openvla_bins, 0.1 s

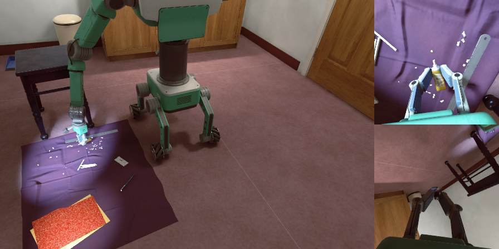R -207 -509 1779, -84 39 37, -41 -2 -91, 13. L -643 107 1521, -12 82 57, -78 -43 46, 20. Base. Camera 1125, 5 -77 -63

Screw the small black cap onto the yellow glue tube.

128 128 128 128 128 128 23 136 112 124 128 122 116 38 128 128 128
